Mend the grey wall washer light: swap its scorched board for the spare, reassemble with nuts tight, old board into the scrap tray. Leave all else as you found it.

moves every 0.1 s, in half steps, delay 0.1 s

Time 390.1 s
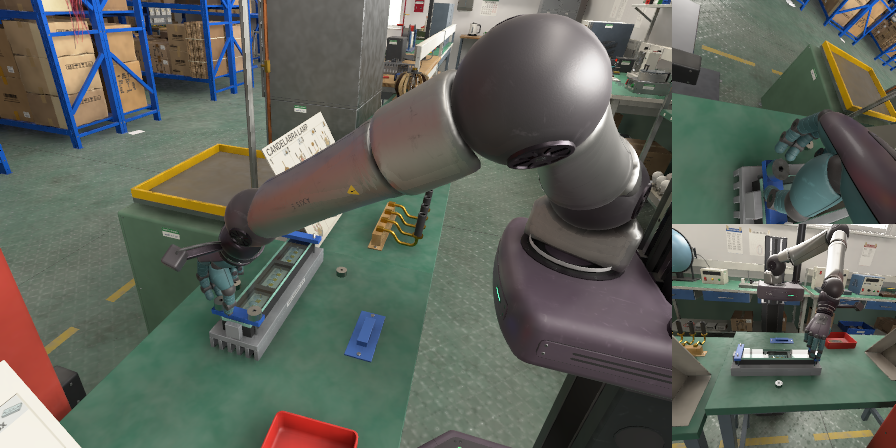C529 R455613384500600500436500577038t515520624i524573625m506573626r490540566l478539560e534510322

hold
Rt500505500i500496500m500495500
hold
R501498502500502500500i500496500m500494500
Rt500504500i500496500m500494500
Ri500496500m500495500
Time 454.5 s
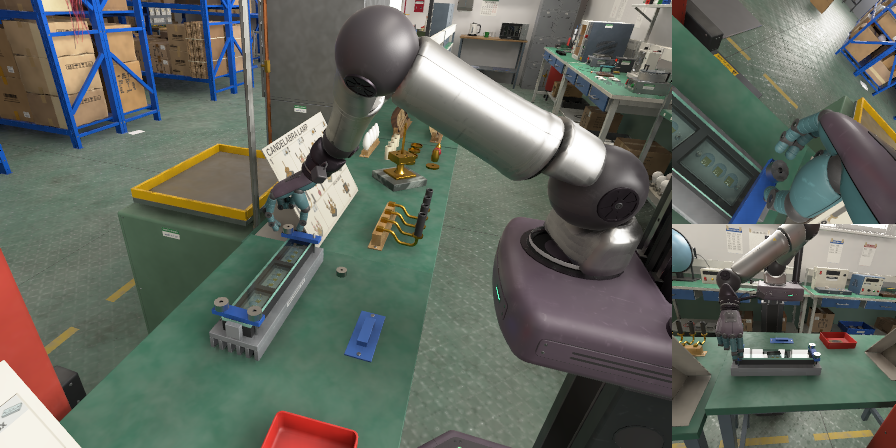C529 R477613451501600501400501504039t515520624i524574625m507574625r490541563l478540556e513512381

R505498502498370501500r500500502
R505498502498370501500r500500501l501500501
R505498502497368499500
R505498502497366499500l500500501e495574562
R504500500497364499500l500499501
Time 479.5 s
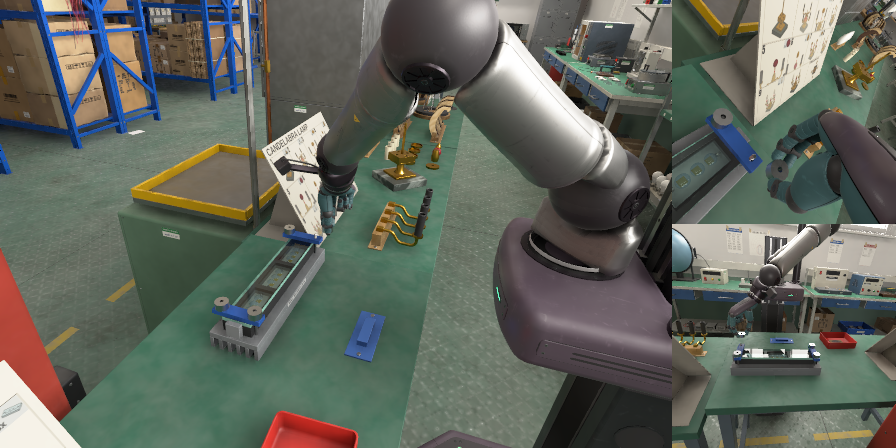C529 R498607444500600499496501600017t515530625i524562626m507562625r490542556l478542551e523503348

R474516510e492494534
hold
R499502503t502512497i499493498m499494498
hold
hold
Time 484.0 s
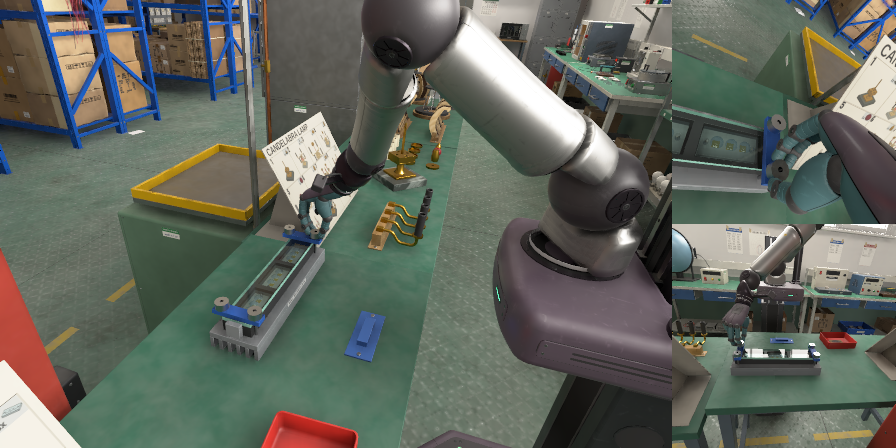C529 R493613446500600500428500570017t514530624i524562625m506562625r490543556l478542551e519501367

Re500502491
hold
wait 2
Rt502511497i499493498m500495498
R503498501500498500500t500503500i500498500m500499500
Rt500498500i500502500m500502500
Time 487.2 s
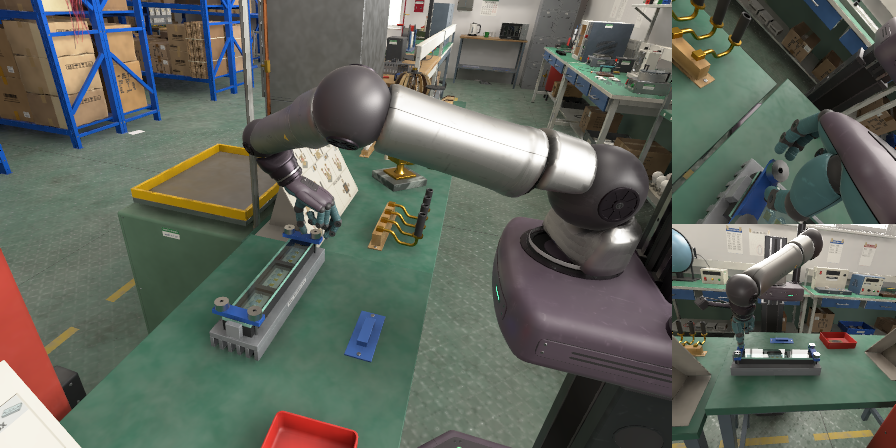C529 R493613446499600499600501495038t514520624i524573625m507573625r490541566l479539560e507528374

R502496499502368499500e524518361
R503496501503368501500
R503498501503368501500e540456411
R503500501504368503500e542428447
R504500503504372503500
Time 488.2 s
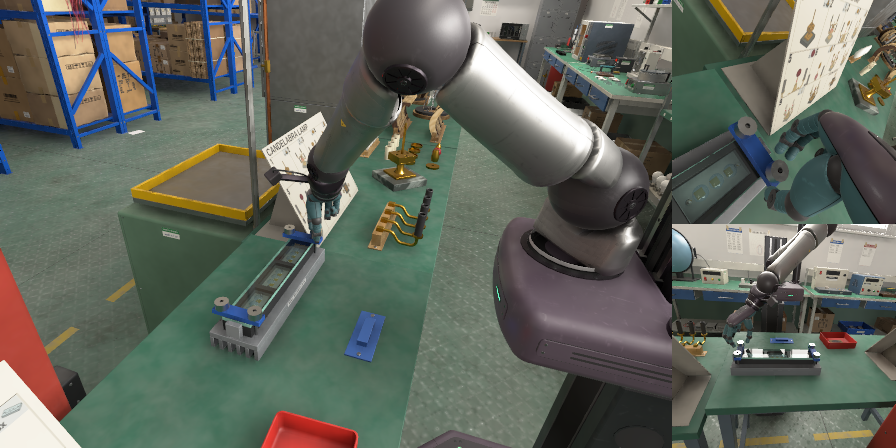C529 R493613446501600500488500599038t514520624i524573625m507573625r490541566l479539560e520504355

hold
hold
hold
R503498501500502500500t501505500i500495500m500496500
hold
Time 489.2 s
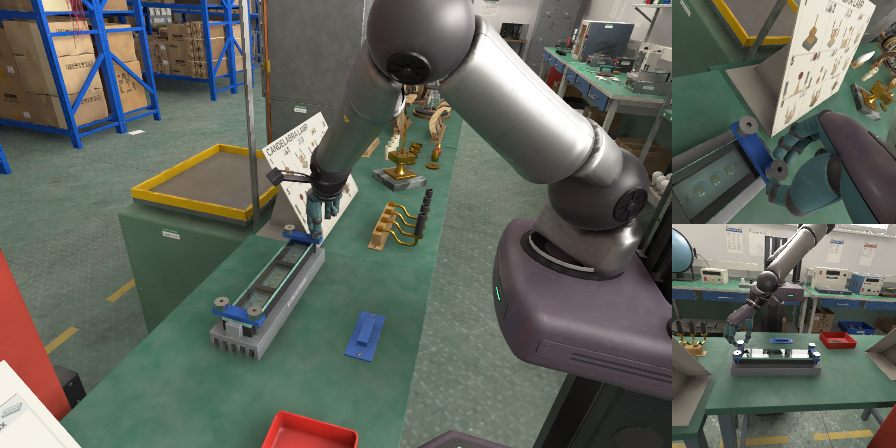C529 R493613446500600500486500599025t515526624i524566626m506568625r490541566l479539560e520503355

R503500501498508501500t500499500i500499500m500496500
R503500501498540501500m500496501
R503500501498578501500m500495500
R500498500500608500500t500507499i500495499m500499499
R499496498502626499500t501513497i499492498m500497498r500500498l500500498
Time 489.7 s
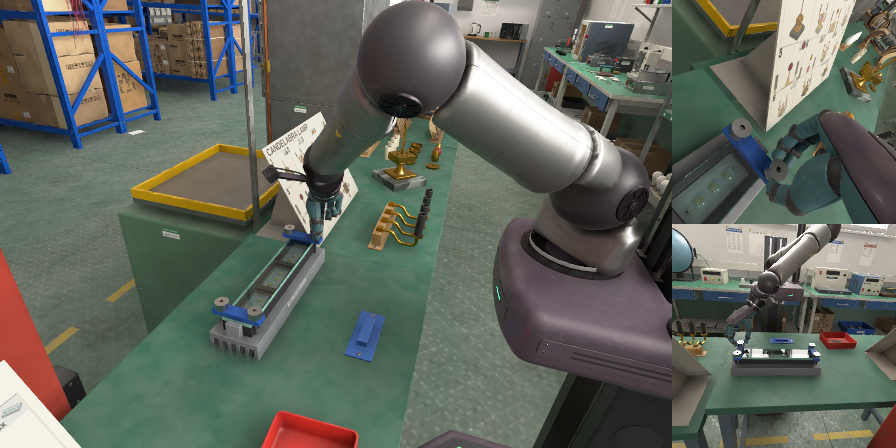C529 R494613446500600499507501600021t515526625i524563626m506561626r490541566l479539560e517513348

R500498500502634499500t502519495i499490497m499494496r500500497
R503498501502638499500i498490497m499491496l501500497
R504498503501638497500i498489497r500500497
R504498503499638498500r500500497l501500498
R504498503497638499500l500500498
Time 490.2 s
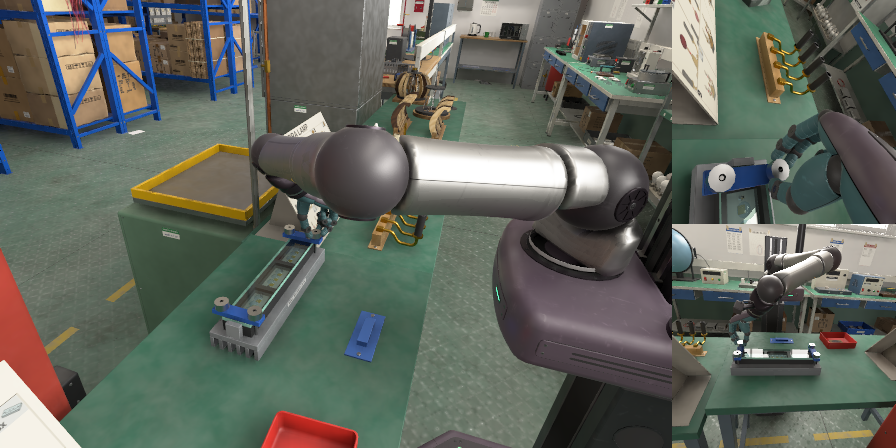C529 R493613446499600501586500552017t514530624i524561626m506562625r490540563l479539557e508538351

R504498503498638501500r500500497l500500498
R504498503498638501500e492492639
R504498503498638501500t504517495r500501497l500501498e506458643
R505496504496638502500e523424640
R504496503496640502500e536410627
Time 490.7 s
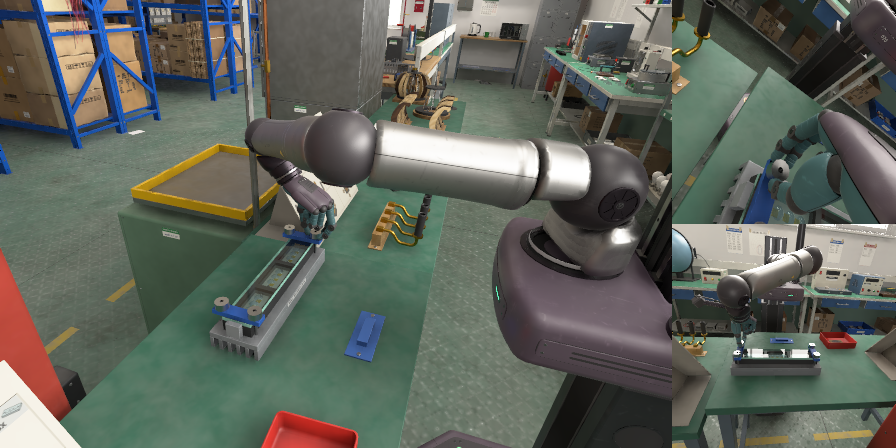C529 R493613446500600502589501455016t514530624i524561626m506561625r490540559l479540554e505539379

R504496503498640501500r499501498l500501498
R504496503498640501500
R504496503499638503500
R504496503499640503500t505517495r500502499
R504496503499640503500
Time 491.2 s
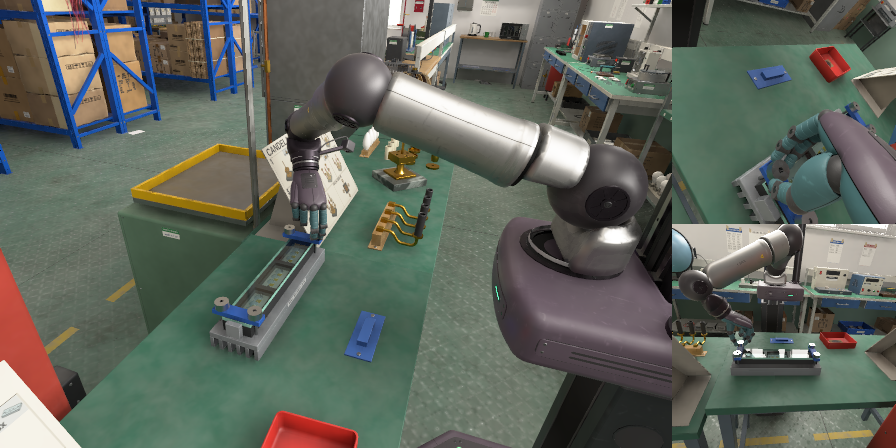C529 R493613445501600501508501400016t513530624i524560626m506561625r490542556l478541551e510525397

R504496503499640503500
R504498503501640502500
R504498503501640502500
R504498503501640502500
R505498502501640502500e514450417
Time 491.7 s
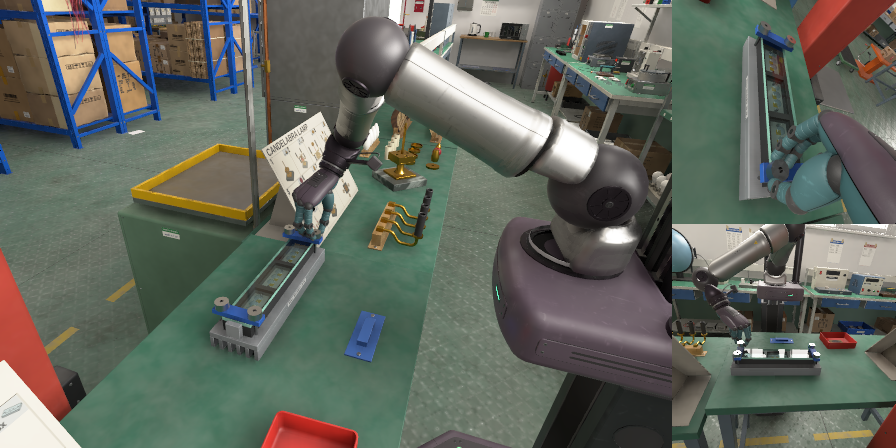C529 R493613446501600500420500441017t514530624i524561626m506561625r490543556l478541551e514513392

R505498502500640500500
R504498500500638500500t504518495i498489496m500494498
R504498500502638499500e519468386
R504498500502636499500
R504496500503604501500
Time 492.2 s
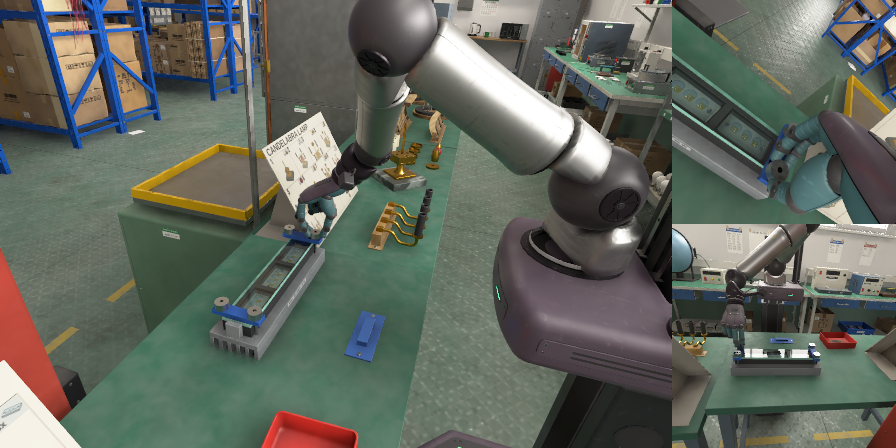C529 R493613446500600499407501537017t515529624i524560626m506561625r490543556l478541551e517504373

R504496500503560501500
hold
hold
hold
hold
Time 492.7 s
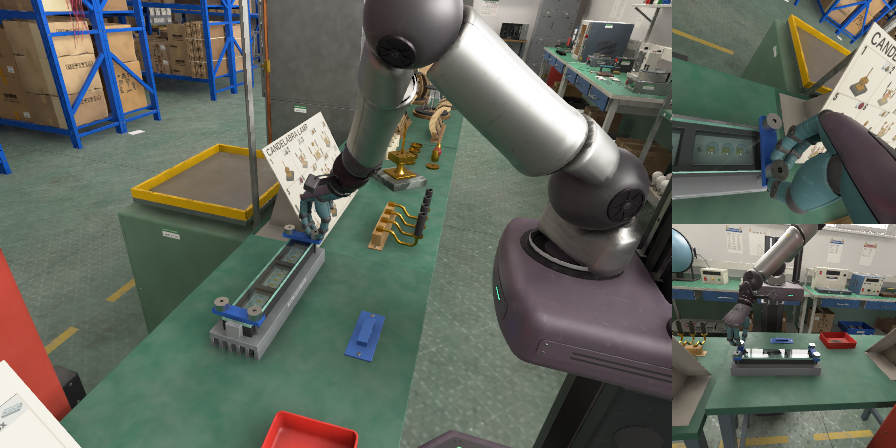C529 R493613446500600500433500574016t515529624i525561626m506561625r490543556l478541551e520501364

Rt502511497i498493498m500496498
Rt500502500i500499500m500499500
R503496501500498500500t500498500i500502500m500502500
R503496501500492500500t500496500i500503500m500504500
R503496501500458500500t500493499i500509499m500508499r500499501l500499501e486516517
R503498501500420500500t500490499i499512499m500511499r500499502l501498503
R504498503500392500500t500494500i499509500m500508500r500498506l501498505
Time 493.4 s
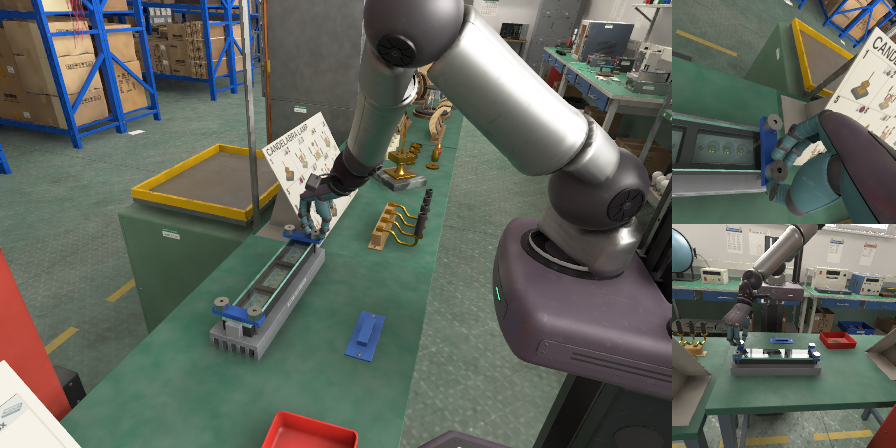C529 R493612446500600500428500569025t515525625i525565626m506566625r490543556l478541551e520501365

R505498502498382501500t500498500i499504500r500499504l500499503e480528591
R505498502498380501500r500499507l500500502
R507498501498380501500i500499500r500499505l500500502
R504498500498382501500
R505500502498382501500e488544577
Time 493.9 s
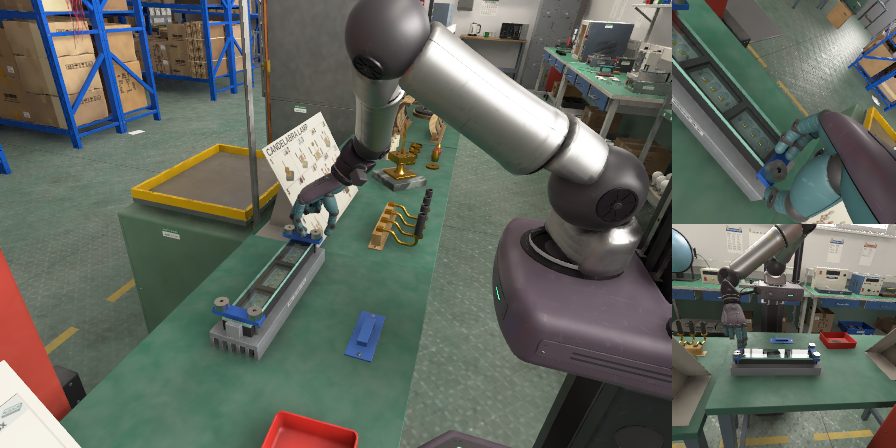C529 R493612446501600501400501493039t515520624i524574625m506574625r490541564l478539556e515507382

R504500500498380501500r500500501l500500502
R504500500497378499500
R504500500497374499500
R503498501497372499500l501500501
R503498501498370501500
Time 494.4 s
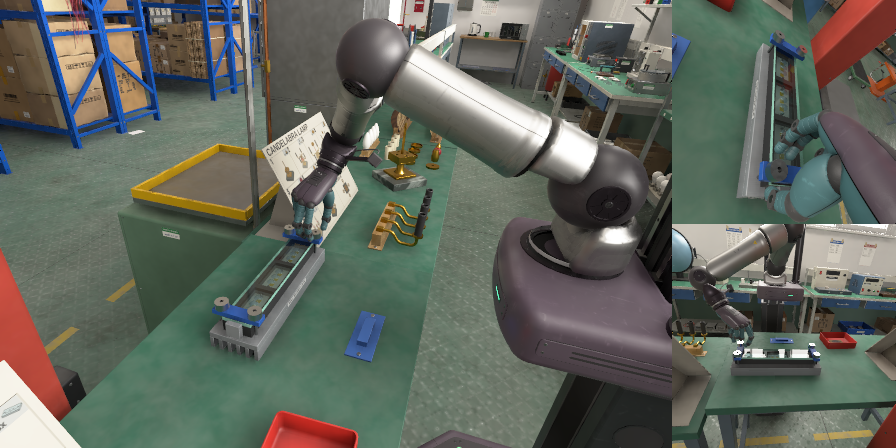C529 R493612446500600501442501418038t515520624i524573626m506574625r490540566l478539559e513516395

R503498501500370500500
R503500501500370500500
R502500499499368498500
R500500500499368498500
R500498500499368498500
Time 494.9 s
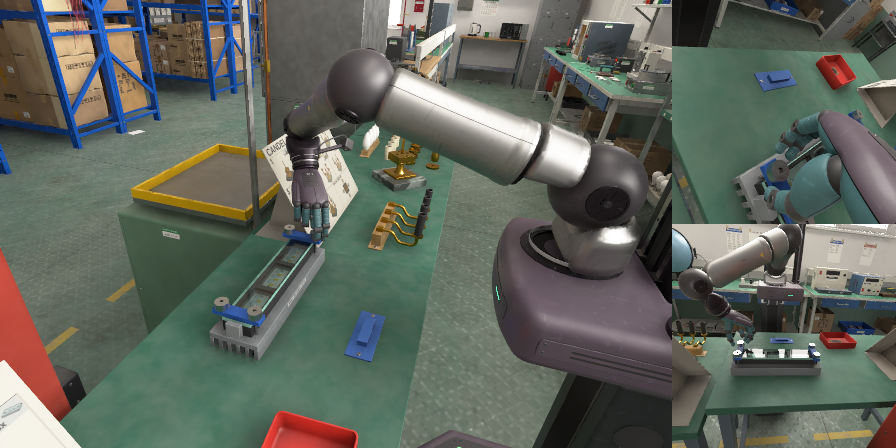C529 R494612446499600500535501406038t515520624i524573626m506574625r490540566l479539559e510525396

R500498500502370499500e482514418
R502498499502370499500
R501500497502368499500e490508382
R502498499502368499500e494522361
R502500499502368499500e502532350
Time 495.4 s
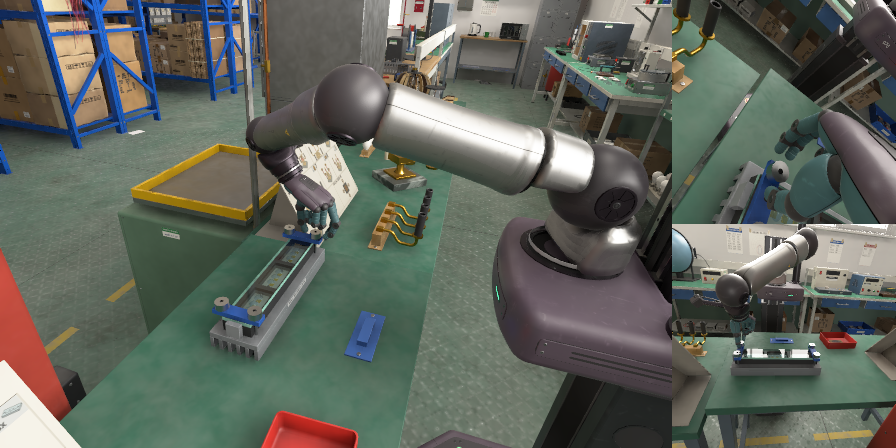C529 R493612446499600500597501476038t515520624i524573626m506574625r490540566l479539559e507527379

R502496499502368499500e514524353
R502498499502368499500e525516363
R503496501503368501500e534490383
R504498503503368501500
R504498503503368501500
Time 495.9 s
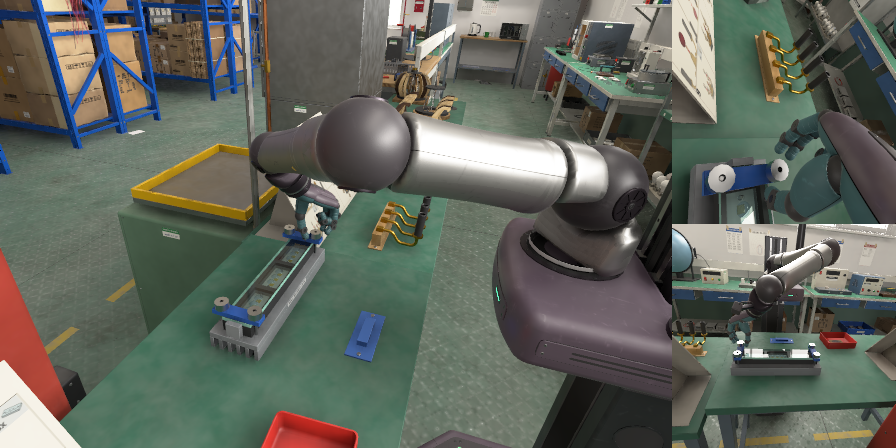C529 R493613446500600499574501567038t515520624i524573626m506574625r490540566l479539559e510531350

R505500502503368501500
R505500502502376503500
R504498500504412503500
hold
R501496497504484503500
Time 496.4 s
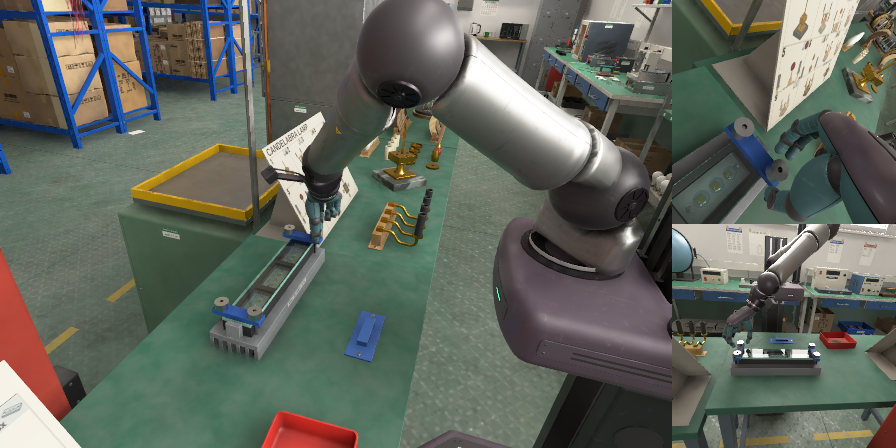C529 R494613446501600498499502600038t515520624i524573626m506574625r490540566l479539559e519505354

hold
hold
hold
Rt500504500i500494500m500495500
R504498503498502501500
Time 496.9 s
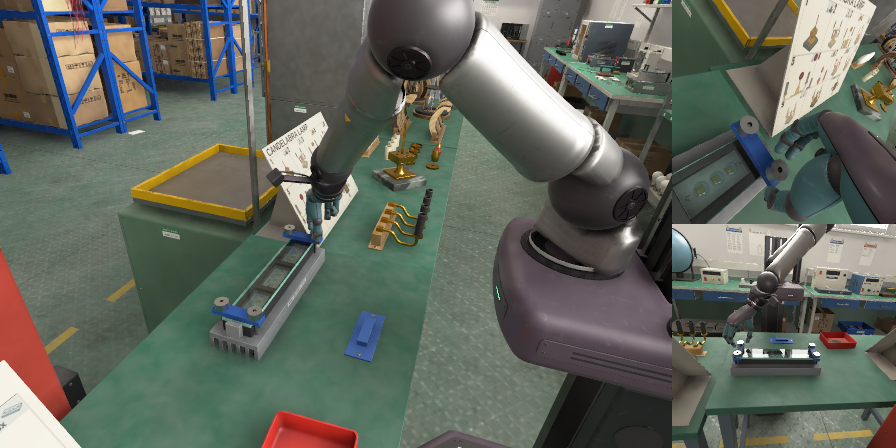C529 R493613446500600500486500599038t515520624i524573626m506574625r490540566l479539559e520502356

Rt500504500i500494500m500495500
Rt500504500i500494500m500495500
R503500501500502500500i500494500m500495500
Rt500504500i500494500m500495500
R503500501500502500500t500504500i500494500m500495500
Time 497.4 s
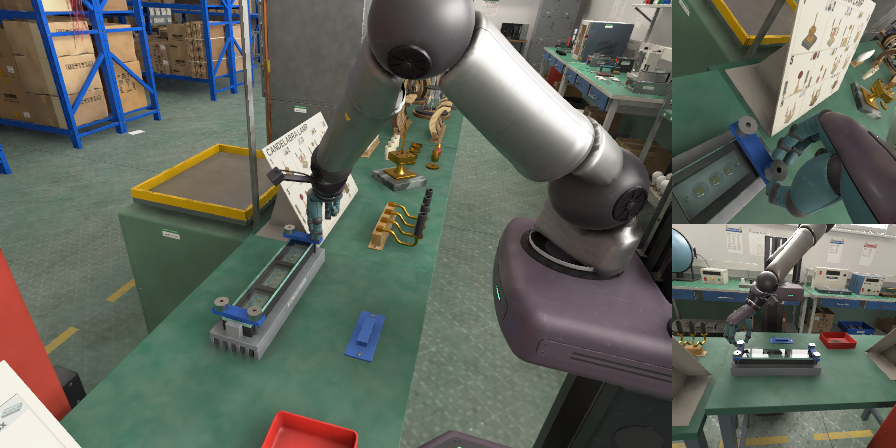C529 R493613446500600500487500599023t515526624i524563626m506565625r490540566l479539559e521502357

R503500501500508500500t500504500i500499499m500495500
R503500501498544501500t500499500m500495500
R503500501498584501500t500503499i499495498m500499499e460634415
R499498498500616500500t501510497i499491498m500498498r500500498l500500499
R499496498502630499500t502516496i498489498m500496498r500500497l500500497
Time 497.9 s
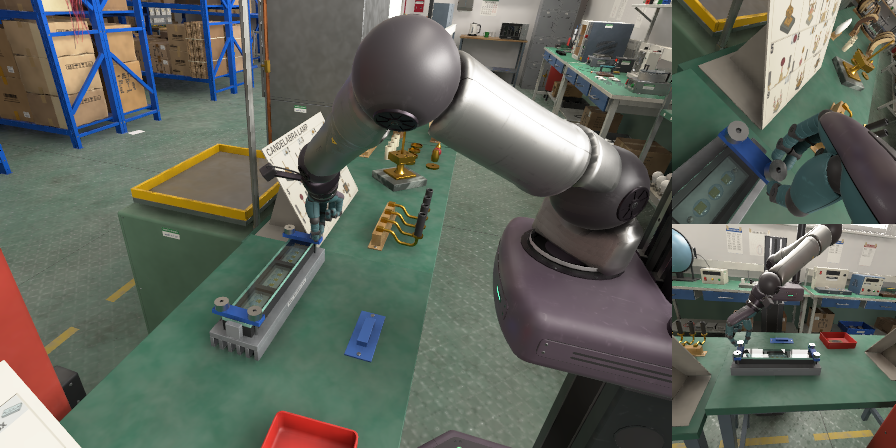C529 R494613446499600499517502598019t514527624i524561625m506561625r490540566l479539559e517512349

R502498499502636499500t503518495i498489497m500493497
R503498501502638499500m499492497r500500497
R503498501499640498500r500500497l501501498
R504498503499640498500t505516495l501501498
R504498503497638499500r500500497l501501498
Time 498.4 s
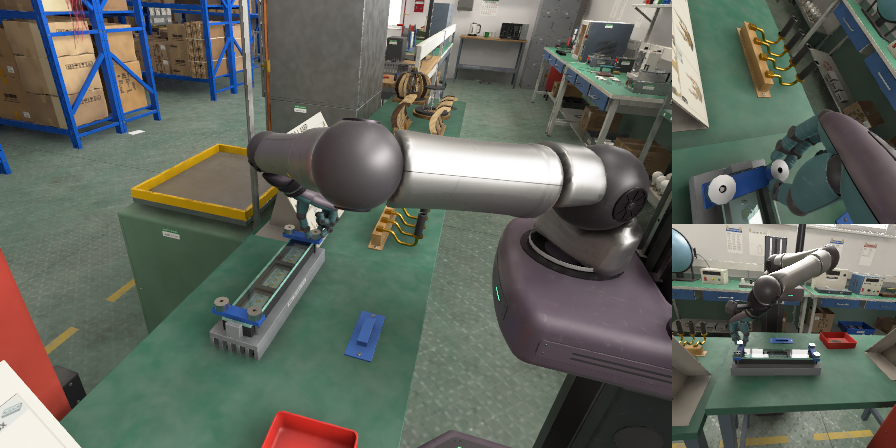C529 R493613446499600501592501538016t513529624i524560626m506561625r490540562l479540556e508537353

R504498503498638501500r500500497l500500498
R504498503498638501500
R505498504498638501500r500501497l500500498e509460637
R503498505498638501500e523432633
R503496505498638501500e532424615
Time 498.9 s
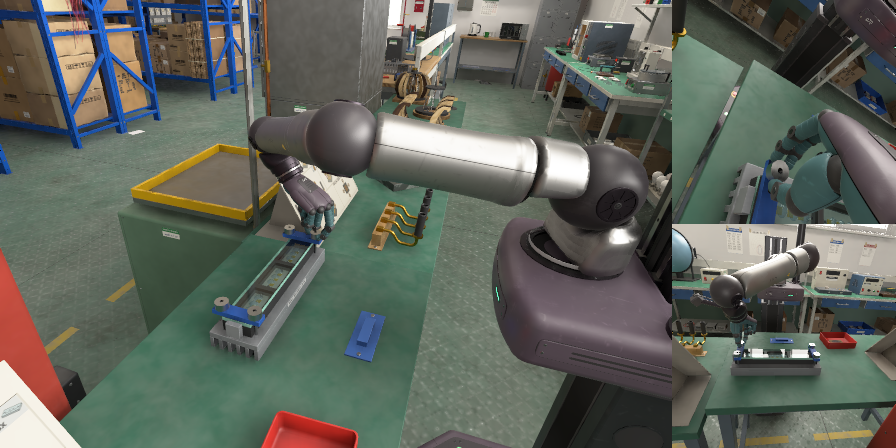C529 R493613445500600502582501442016t514529624i524560626m505560625r490541558l479540553e505538380

R502496504498638501500r499501499l500501499
R502496504499640503500
R505498504499640503500
R505496504499640503500r500501499l500501499
R505496504499640503500
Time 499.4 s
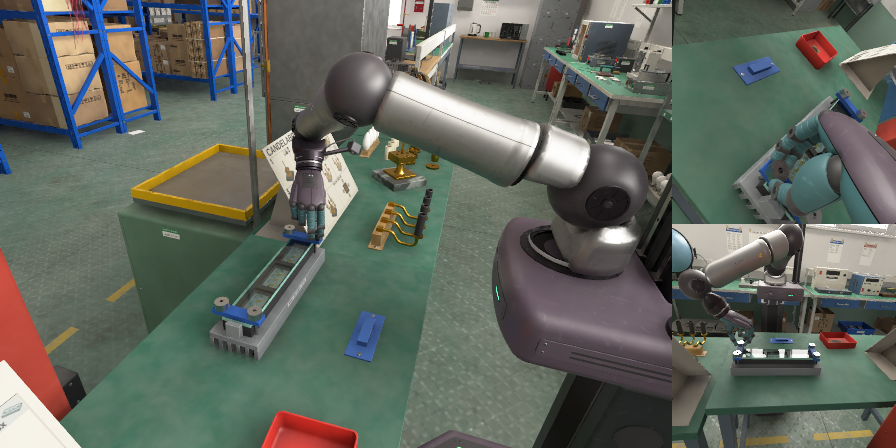C529 R493613445501600501494501400016t513529624i524560626m505561625r490542557l478541551e510525396

R505498504501640502500
R505498504501640502500
R505498504501640502500e512448443
R506498503501640502500
R505498502501640502500
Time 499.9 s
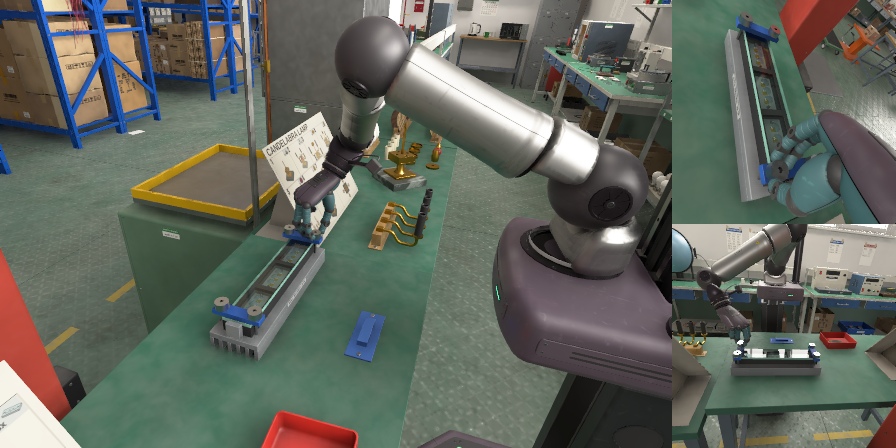C529 R493613446501600499412500453016t514529624i524560626m505561625r490542556l478542551e513514391

R505498502502640499500e513460399
R505498502502640499500
R505498502502638499500e520470384
R507496501503632501500
R506496499503594501500
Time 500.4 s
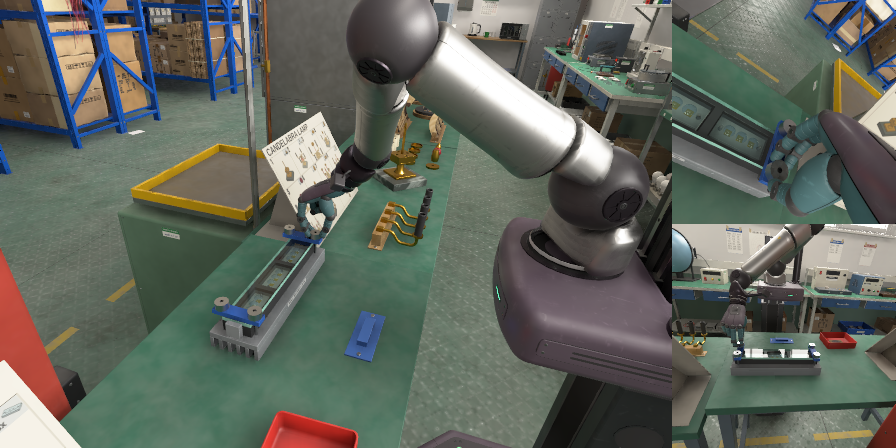C529 R493613446500600499413501549016t515529624i524560626m505560625r490542556l478542551e516506371

R506496499503552501500
hold
hold
hold
hold
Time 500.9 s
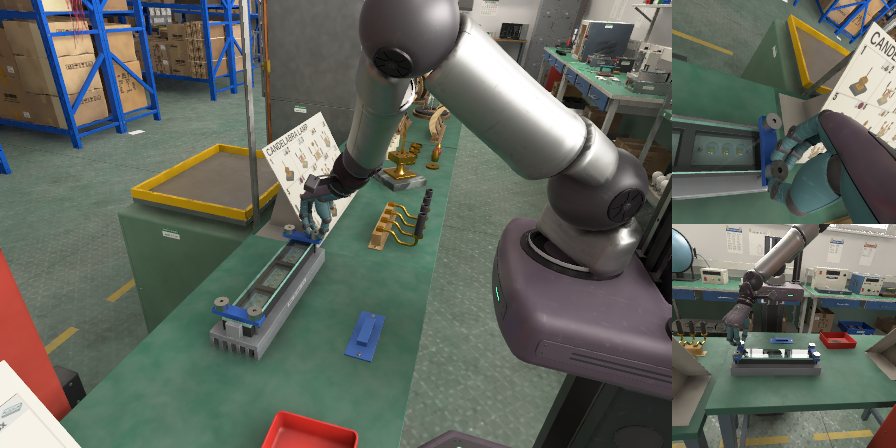C529 R493613446499600500433500574016t514529624i524561626m505560625r490542556l478542551e519503363

Rt502508498i499494498m500496498e499500498
Rt500499500i500499500m500499500
R504496500499498498500t500498500i500502500m500502500
R503496501499490498500t500496500i500504500m500504500
R503496501500454500500t500490500i500513499m500512499r500499502l500499501
R503498501500414500500t501492500i500513498m500512499r500497503l501497503e478526556
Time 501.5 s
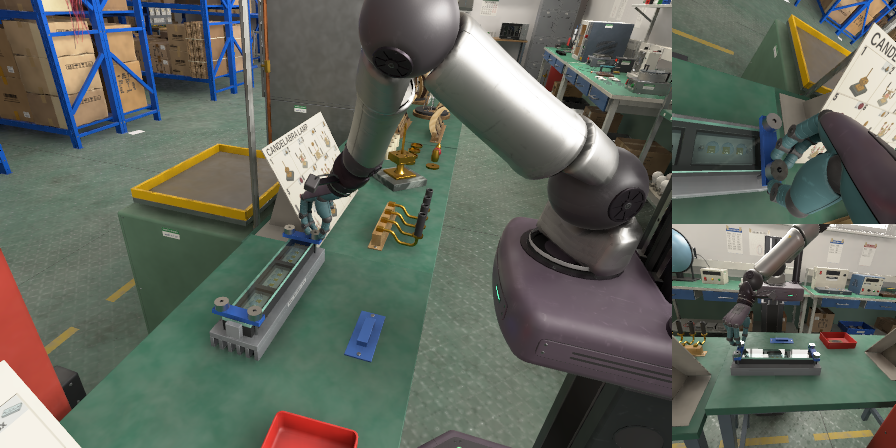C529 R493613446500600499432500573021t514527624i525563626m505563626r490542556l478542551e519502363

R504498503500384500500t501496500i499508499m501508500r500498506l500499504
R504498503500372500500i499501500m501502500r500499504l500499503e477534604
R504498503498370501500t500501501r500500503l500499506
R505498502498370501500m500499500r500500502
R505498502498370501500r500500502e490542593
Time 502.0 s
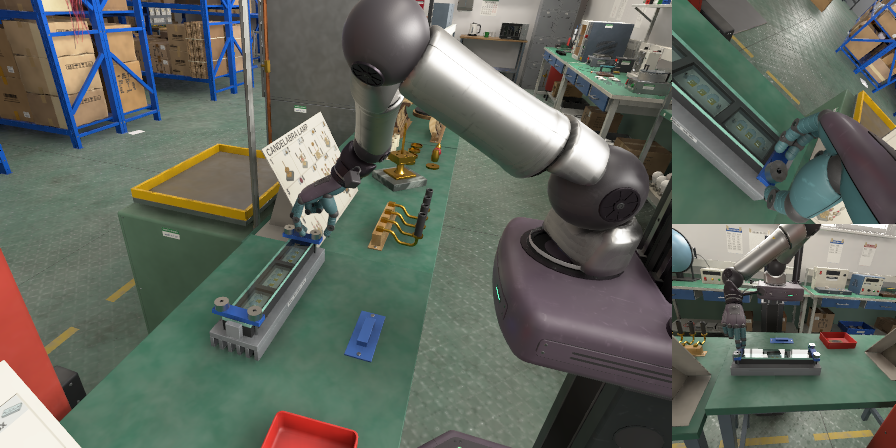C529 R493613446501600500400501505038t515520624i524574625m506574625r490540561l478540555e515508378

R507498501498370501500r500500502
R505498502498368501500r500500502
R505498502497366499500r500500502
R504500500497362499500r500500502e486560540
R503500501497360499500
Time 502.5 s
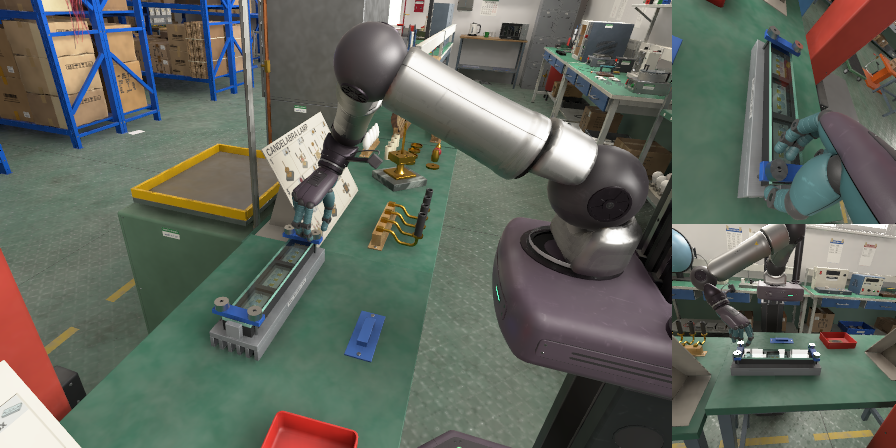C529 R493612446501600501439501421037t515521625i524573625m506573625r490540565l478539559e513517394

R503500501497360499500
R503498501499360498500e489530501
R503498501500360500500
R500498500500360500500
R499498498500360500500
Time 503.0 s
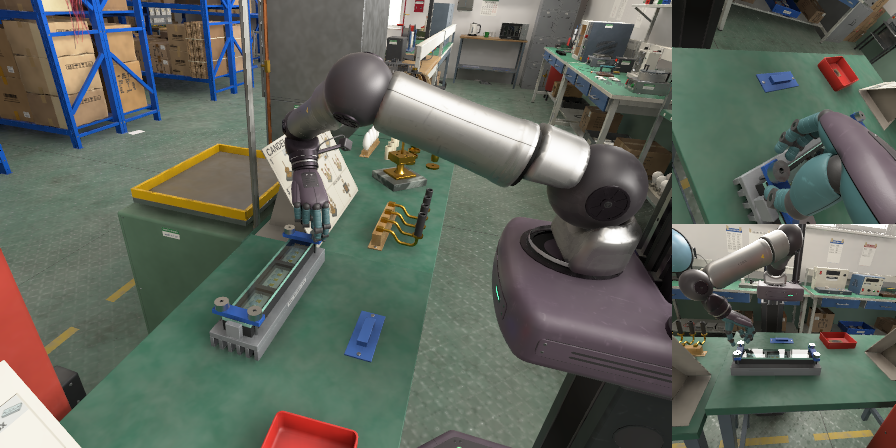C529 R494613446500600501527500404037t515521625i524573625m506573625r490540566l478539559e510526396

R499498498501360497500e482514409
R500498500502360499500
R502500499502360499500e491514368
R502498499502360499500e497532346
R502498499502358499500e507540339
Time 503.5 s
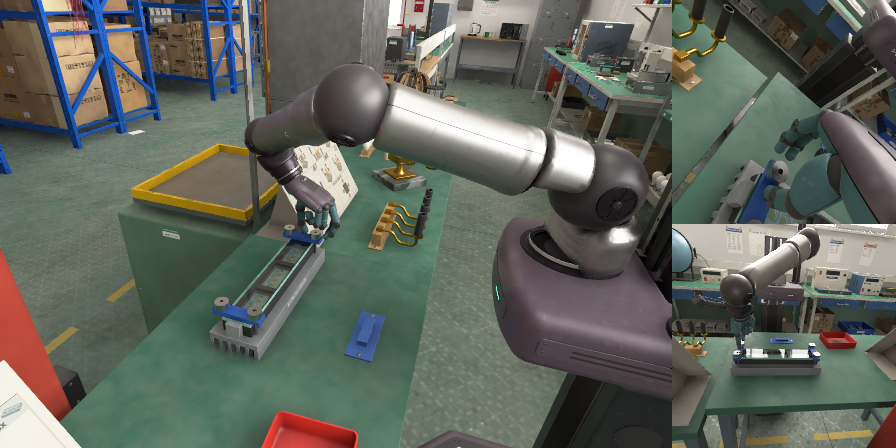C529 R493613446499600500599501484037t515521625i524573625m506573625r490540566l478539559e507527377

R500496500502358499500e521522349
R503496501502358499500e534498367
R503498501503360501500e540470395
R503498501503360501500
R504498503504366503500
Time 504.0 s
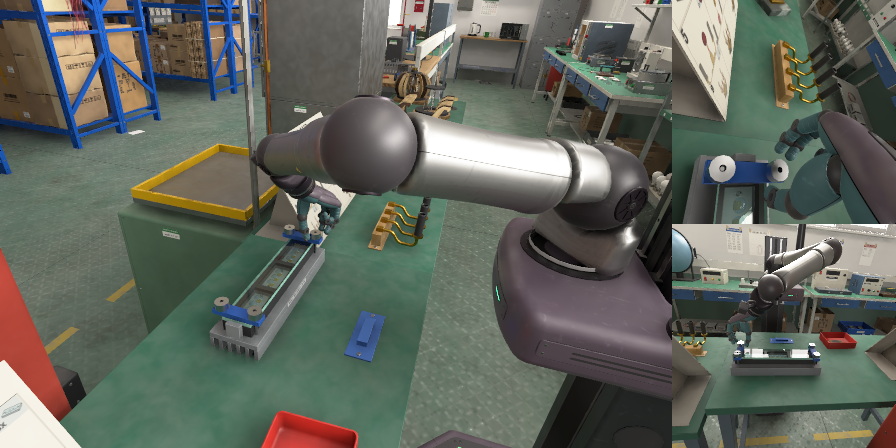C529 R493613446499600498564502577037t515521625i524573625m506573625r490540566l478539559e511529348

R505500502504372503500
R505498502504404503500
hold
R502494499504478503500
hold
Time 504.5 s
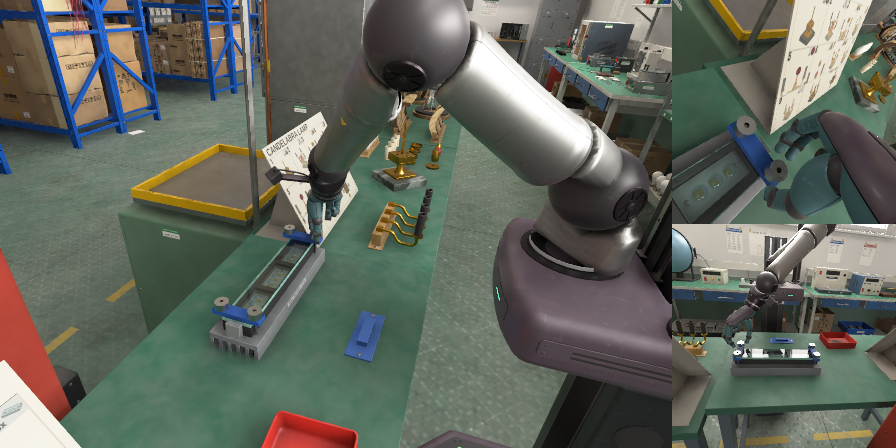C529 R494613446500600499489501599037t515521625i524573625m506573625r490540566l478539559e520503356

R502498499
hold
Rt500506500i500495500m500495500
R503500501500502500500
Rt500506500i500495500m500495500
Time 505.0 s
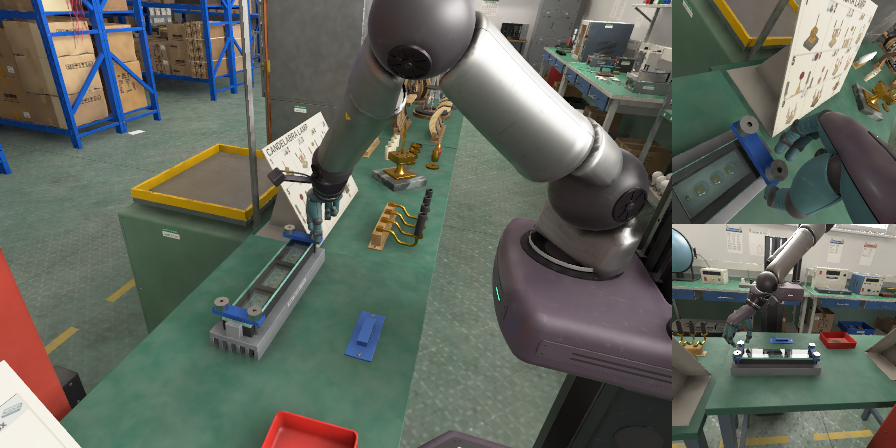C529 R493613446500600500486500599033t515523625i524571625m506571625r490540566l478539559e521502357

R503500501500502500500t500505500i500495500m500495500
R503498501500502500500t500505500i500495500m500495500
Rt500505500i500495500m500495500
R501498502500502500500t500500499i500495500m500495500
Ri500499500m500495500
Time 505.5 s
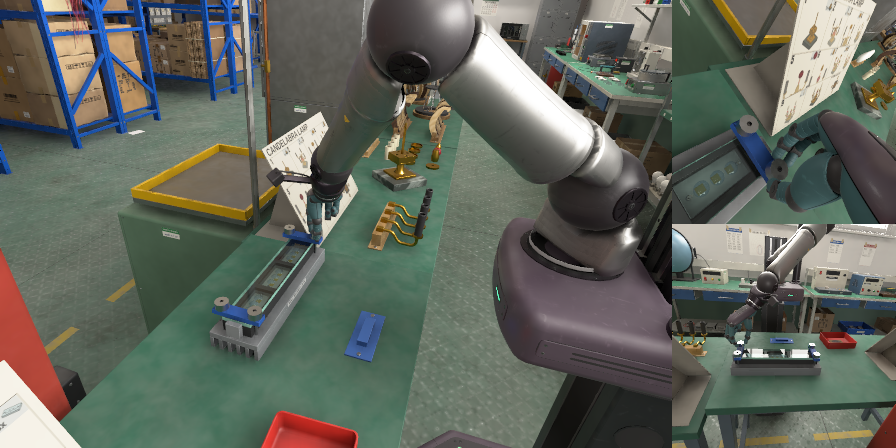C529 R493613446500600500487500599020t515529625i524564626m506564625r490540566l478539559e520503356

R503500501500514500500t500507498i499497499m500499499
R503502501500548500500t501516496i499495498m500497498r500501498l501501498
R502500499500584500500t502519495i499493498m500496497r500500497l501501497
R500498500500612500500t502518495m500494498e457658435
R501498502500628500500t503519494i498492497m500493497r500500497l501500498
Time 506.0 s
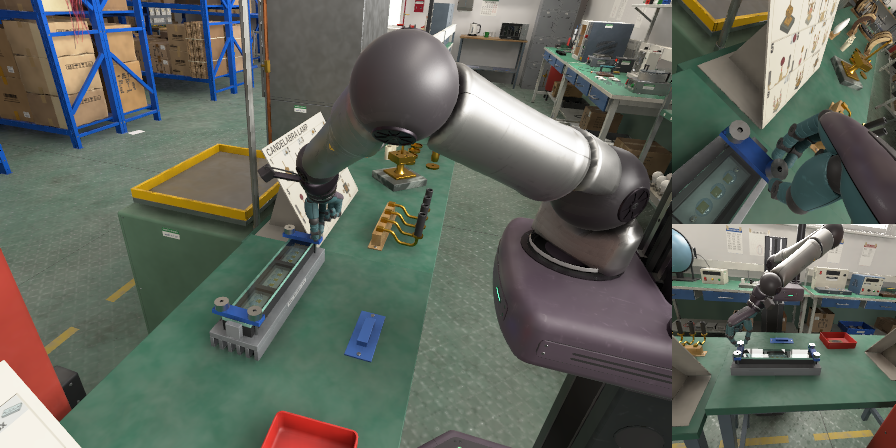C529 R493613446500600499518501598017t514530624i524563625m506562625r490540564l479540557e517515347

R502498504502636499500t504518495r500500497l501500498
R502498503502640499500l500500498
R504498503501640497500t506518495r500500497l500500498
R504498503499638498500
R505498504499638498500r500501497l500501498
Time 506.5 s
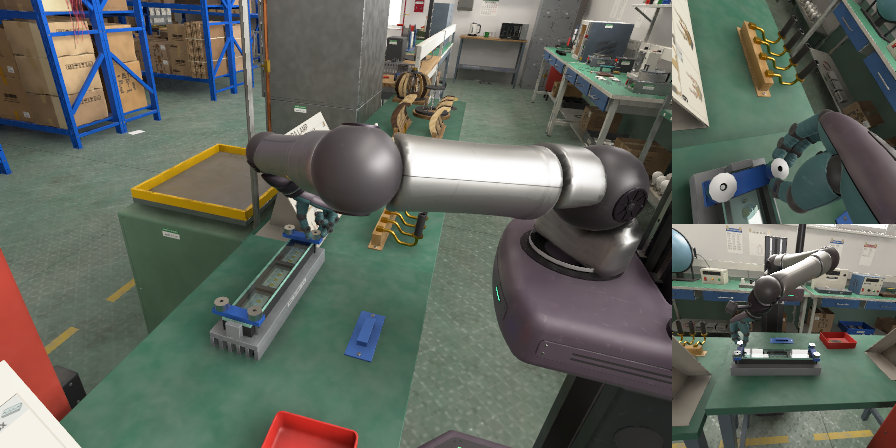C529 R493613445499600501592500539017t513531624i524563625m507563625r490540560l479540554e508538353

R505498504498638501500
R505498504498640501500e495490640
R506498503498640501500m499493497r499501498l500501498e508458639
R506498503497638499500e523432633
R506498503498638501500e534418623
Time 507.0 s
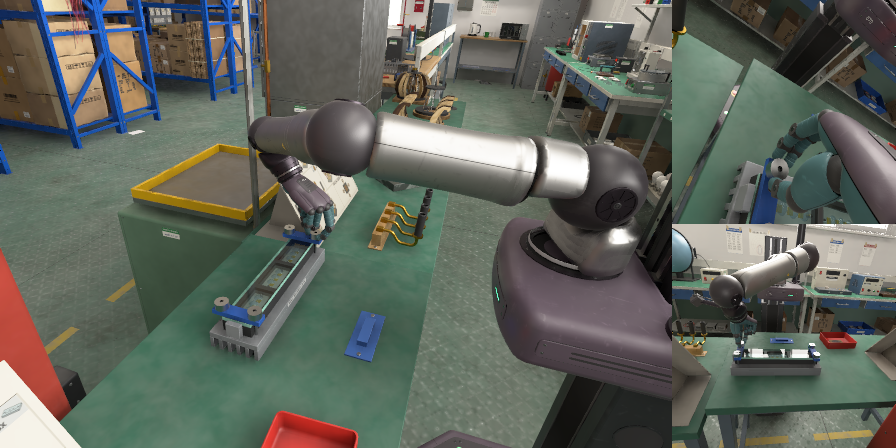C529 R493613445500600502581501442017t514531624i524563625m506562624r490541557l478541552e505538380

R506498503498640501500t505519494r500502499
R505498502498640501500
R505498502498640501500
R505498502498640501500
R504498500499640503500
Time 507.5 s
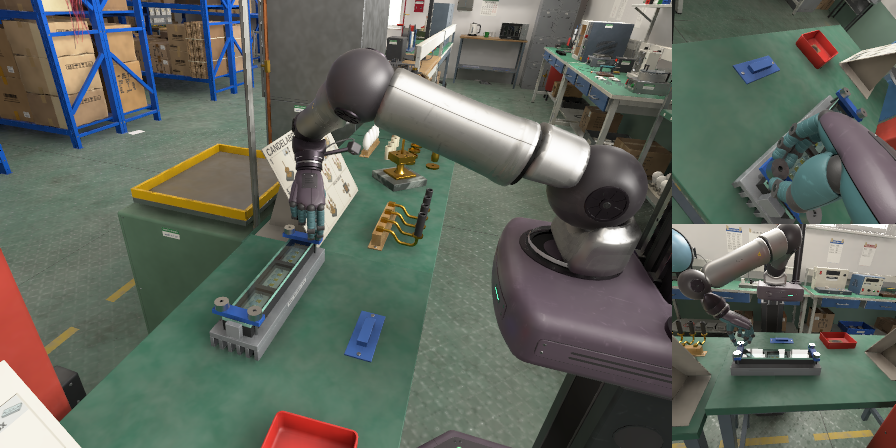C529 R493613446501600501494501400017t514531624i524563625m506562624r490543556l478541551e511524397

R504498500499640503500
R504498500499640503500
R504498500499640503500
R503498498498638501500
R503498498500638500500
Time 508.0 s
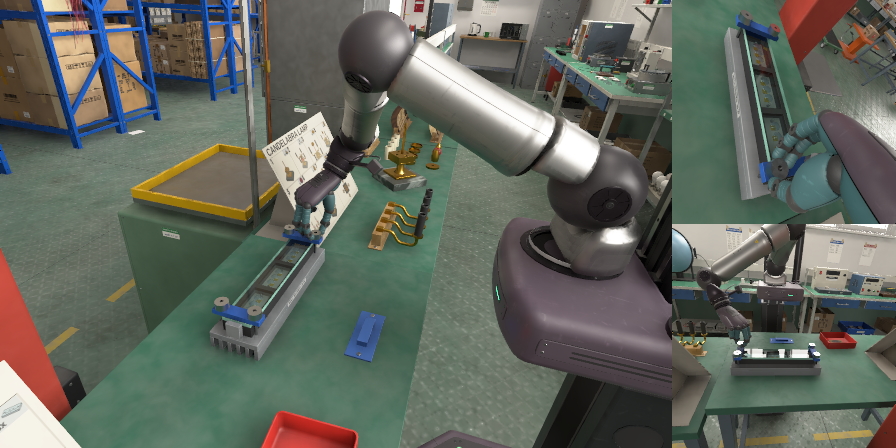C529 R493613446500600500412500453017t515531624i524564625m506562624r490543556l478541551e514513392

R503498498500640500500e514458401
R502498499501640502500
R502498499501640502500e518470387
R502498499503632501500
R502498499503594501500
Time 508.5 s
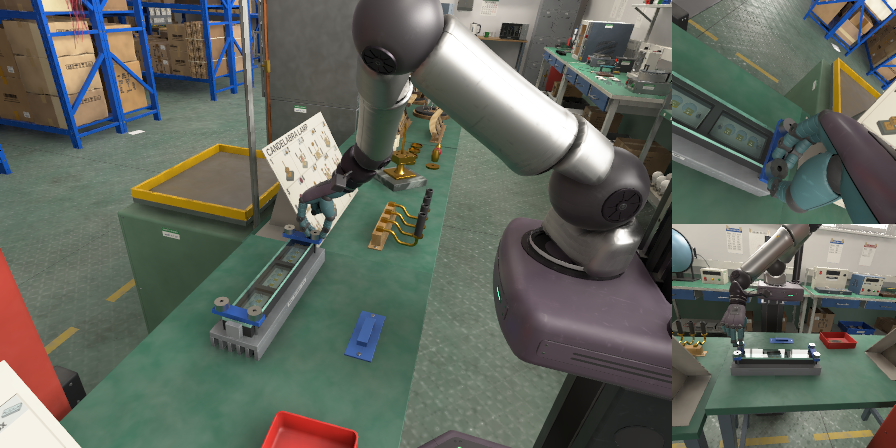C529 R494613446500600499413501550017t515531624i524564625m506561624r490543556l478541551e517504373

hold
hold
R500498500500506500500
hold
hold
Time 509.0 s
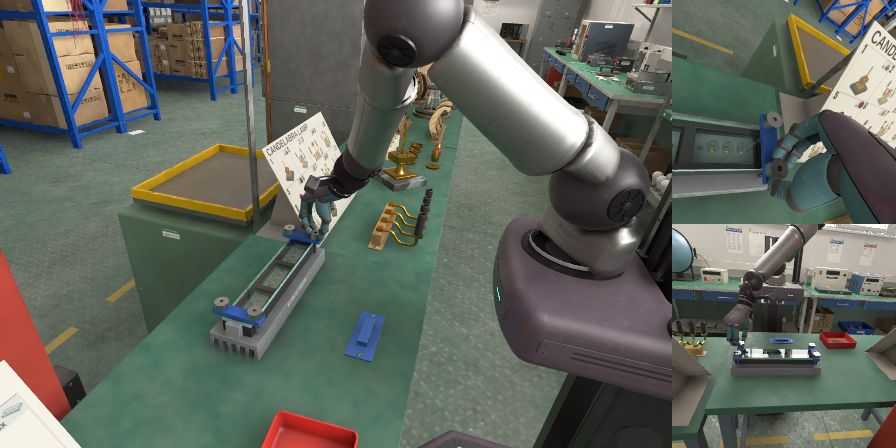C529 R494613446500600500433500574017t515531624i524564625m506561624r490543556l478541551e520501365

hold
Rt502509498i499495499m500497499
R500496500500498500500t500501500i500500501m500499500
Rt500498500i500502500m500502500
R500496500500492500500t500496500i500504500m500504500
R503496501500458500500t501490499i500510499m500510499r500499502l500499501e485518515
R503496501500420500500t501490499i500508500m500511500r500496503l501498505
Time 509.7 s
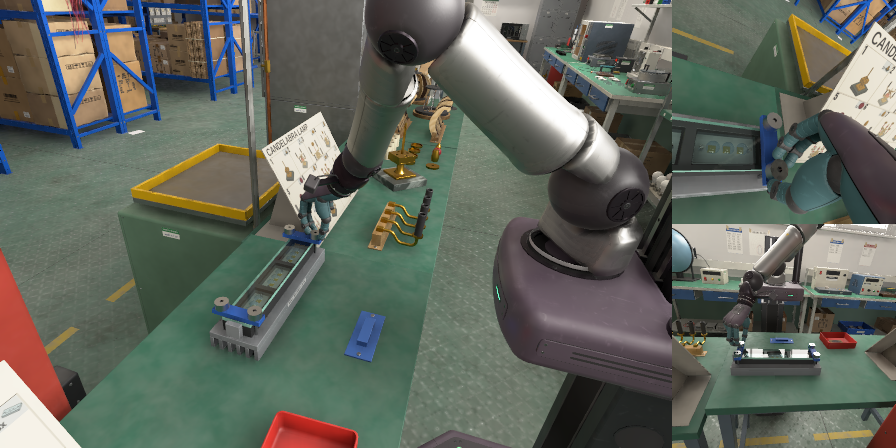C529 R493613446500600500432500573022t514528625i524565625m505564625r490543556l478541551e520500365

R504498503500394500500t500494500i500505500m501507501r500498506l500499504
R504498503499384503500t500499500r500499504l500499503e480528591
R505498502499382503500r500500503l500499505
R507500501498382501500r500501504l501499504
R505500502498382501500l501500504
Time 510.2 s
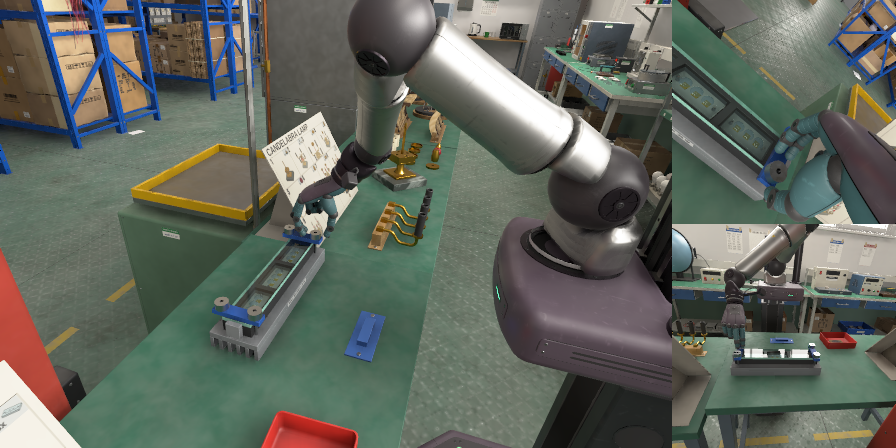C529 R493613446500600500401500512038t515520624i524573625m506574625r490540561l478539556e516505378

R505500502497382499500r500500503e488544577
R504498500498380501500
R504498500497380499500
R504498500498376501500r500500501
R503500501499372498500
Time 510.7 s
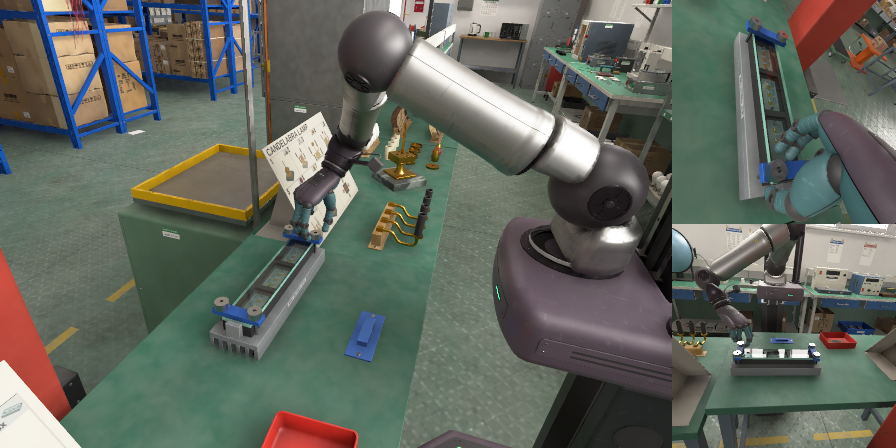C529 R493613446500600500427500431038t515520624i524573625m506573625r490540565l479539560e514514394

R503500501500370500500
R503500501499368498500
R503498501499368498500
R502498499499368498500
R500498500500368500500
